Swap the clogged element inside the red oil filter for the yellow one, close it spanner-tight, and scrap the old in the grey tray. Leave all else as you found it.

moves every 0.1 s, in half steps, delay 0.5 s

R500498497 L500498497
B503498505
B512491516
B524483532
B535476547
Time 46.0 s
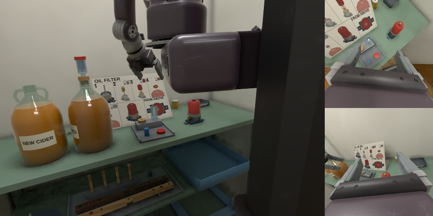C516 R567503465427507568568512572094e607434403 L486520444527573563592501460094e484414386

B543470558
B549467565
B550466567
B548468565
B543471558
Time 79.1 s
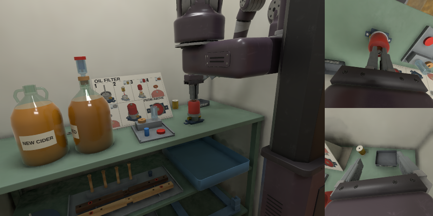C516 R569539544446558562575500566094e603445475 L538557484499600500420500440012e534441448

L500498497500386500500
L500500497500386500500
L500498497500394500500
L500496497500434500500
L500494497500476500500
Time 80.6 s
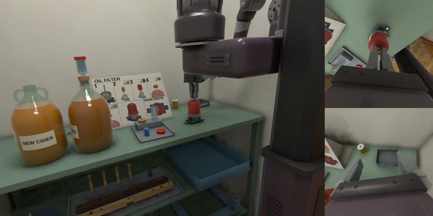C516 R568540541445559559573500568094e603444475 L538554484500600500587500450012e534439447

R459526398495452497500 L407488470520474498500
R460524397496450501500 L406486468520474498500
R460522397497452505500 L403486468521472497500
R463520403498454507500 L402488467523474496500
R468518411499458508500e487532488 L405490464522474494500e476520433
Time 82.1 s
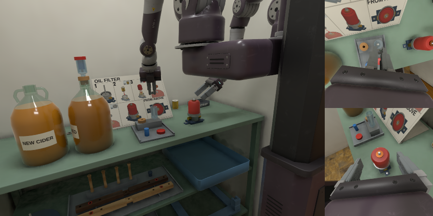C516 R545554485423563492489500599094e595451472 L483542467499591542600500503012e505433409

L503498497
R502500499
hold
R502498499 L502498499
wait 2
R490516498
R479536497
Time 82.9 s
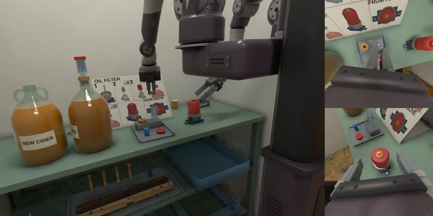C516 R545555485423563492490500599094e595452472 L483542467499591542600500503012e505433409

R468552496
R463558498
R470548497
R479532497500502500500
R489516496
R497506497
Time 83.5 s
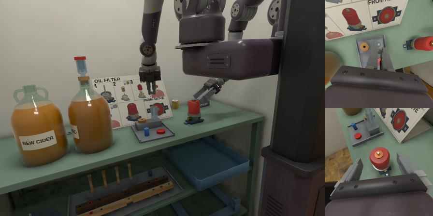C516 R541561485423563492489500599094e591458473 L483542467499591542600500503012e505433409

R500500497
hold
hold
R502500499500500500465
hold
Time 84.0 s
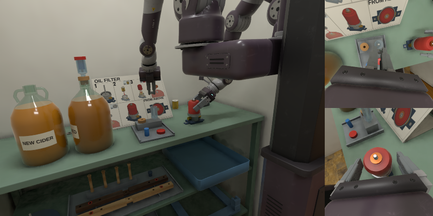C516 R536569484423563492490500599094e587466473 L483542467499591542600500503012e505433409

hold
hold
hold
R500498500500500500492
hold
hold
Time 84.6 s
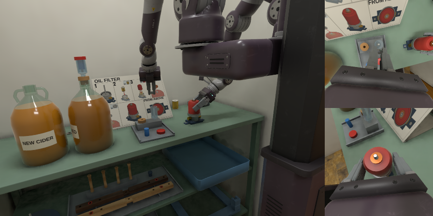C516 R536570484423563492490500599066e587466473 L483542467499591542600500503012e505433409

hold
R500482497e507490478
R500466497
R502450499
R502442499
R500438497
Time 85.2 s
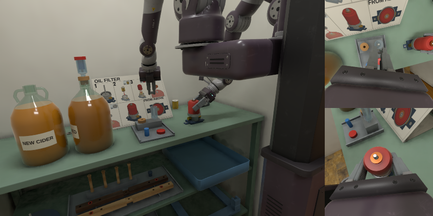C516 R536570485423563492490500599066e587466473 L483542467499591542600500503012e505433409

R500438497
R500438500
R504442505500500500500
R514454522500506500500
R524468540500512500500
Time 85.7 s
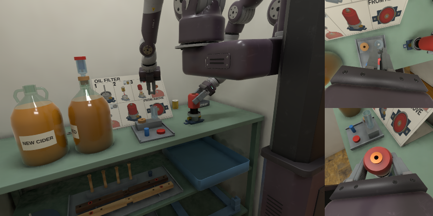C516 R536559485423563492490500600066e589458469 L483542467499591542600500503012e505433409

R533482556500516500500
R538494565499520498500
R541498568500522497500
R541498568502522499500
R540498566501522502500
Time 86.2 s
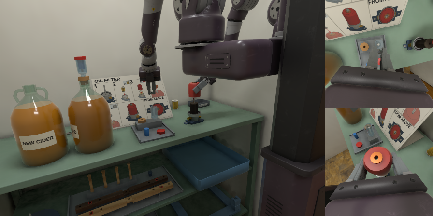C516 R538544489423563496495500600066e593444466 L483542467499591542600500503012e505433409

R540500566501522502500
R537510561501520502500
R532524552501516502500
R521540533502510499500
R509552511
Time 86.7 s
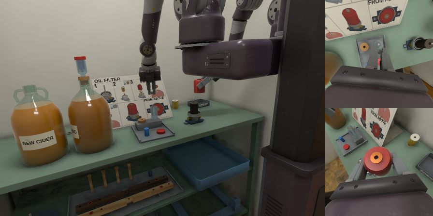C516 R549544507423563510513501599066e599445471 L483542467499591542600500503012e505433409

R503558500
R500558497
R500558497500502500500
R502558496
R502558496
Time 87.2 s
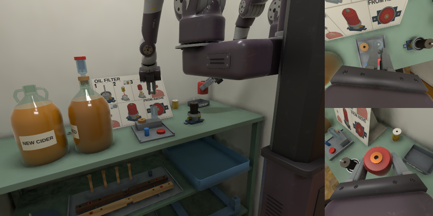C516 R555551518425563518524501597066e603451475 L483542467499591542600500503012e505433409

R500558497
R500550497
R500540497
R502522496
hold
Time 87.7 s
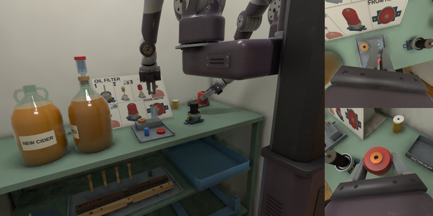C516 R556568518425563519525501597066e603469479 L483542467499591542600500503012e505433409

hold
hold
R499510498
R500524500
R502524499
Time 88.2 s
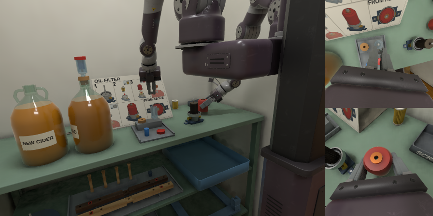C516 R556577518425563519525501597066e602477479 L483542467499591542600500503012e505433409

R502516499
R500508497
R500500497
hold
hold
R500498497500500500513
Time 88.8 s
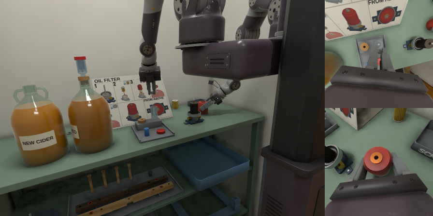C516 R555581518425563519525501597066e602481480 L483542467499591542600500503012e505433409

hold
hold
R500498500
R502496499500500500511
R512480495
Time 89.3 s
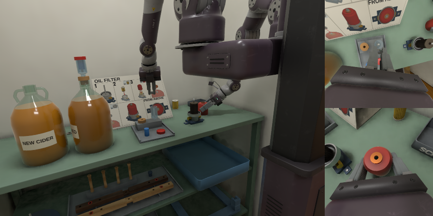C516 R556582518425563519525500597066e602482479 L483542467499591542600500503012e505433409

R525460492
R536436487501498502500 Le505508490
R540422479500496500500
R517422456500488500500
R485432434498480501480
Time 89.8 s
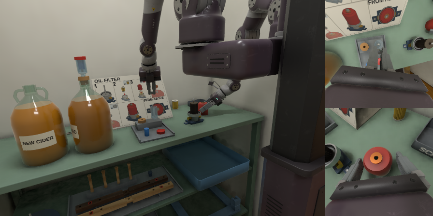C516 R556582518425563519525501597090e602482479 L483542467499591542600500503012e505433409

R456448416498472501500
R441458408500468503500
R438462408498468504500
R443464414500472506500
R456472432500478506500
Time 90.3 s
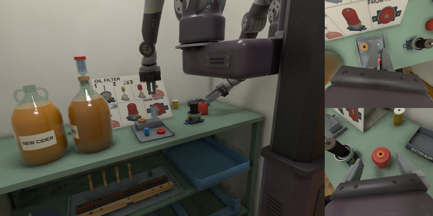C516 R562565511424563516521500598089e607462476 L484542467499591542600500503012e506434408

R471480451498484504500
R485488473498490504500
hold
hold
R500500497
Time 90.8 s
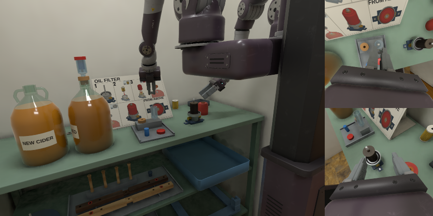C516 R548554489421562497496500600070e598453469 L483542467499591542600500503012e506434408

R497502497
R489516496
R479534497
R469550498
R463558498
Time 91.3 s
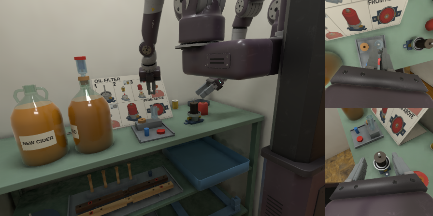C516 R545553485420560492490500600070e597452469 L483542467499591542600500503012e506434408

R469548498
R479532497
R489516496
R496506498
R500500500
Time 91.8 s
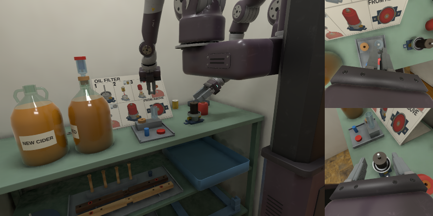C516 R541560485420560491490500599070e593459470 L483542467499591542600500503012e506434408

hold
R502498499500500500469
hold
hold
hold
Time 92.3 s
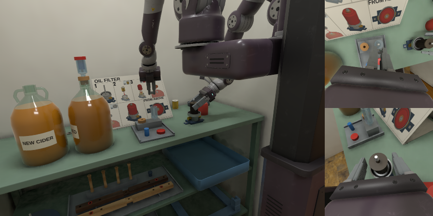C516 R535568484420560492490500600070e589467470 L483542467499591542600500503012e506434408

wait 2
R502484499
R502468499
R502448499
R500432497
R499418498
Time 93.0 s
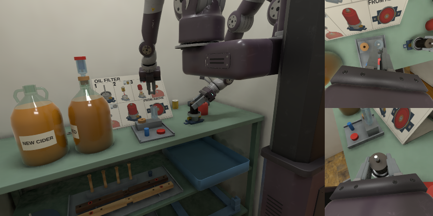C516 R535568484420560492490500600041e589467470 L483542467499591542600500503012e506434408

R500414503500500500500
R506424519500506497500
R510442542498514494500
R515478569498522491500
R521512585499530490500
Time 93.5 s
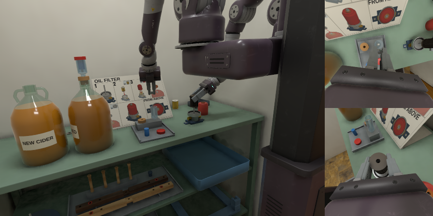C516 R535553485420560492491500600041e590454467 L483542467499591542600500503012e506434408

R524528591499534490500
R525528592501534492500
R527528591500534494500
R527528591500536494500
R525526587502536496500
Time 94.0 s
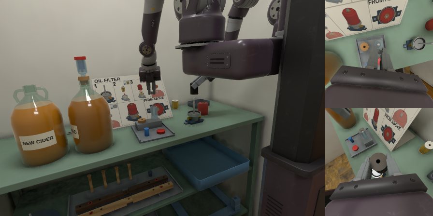C516 R538543495423564501503501600041e592443466 L483542467499591542600500503012e506434408

R523524578503532497500
R519518561504524499500
R514510541504518499500
R507504520
R504500505
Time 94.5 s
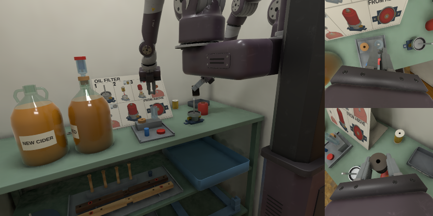C516 R544551520431569523533502594041e594450473 L483542467499591542600500503012e506434408

hold
hold
R505504517500508500500
R510508539501516502500
R519514561503522503500
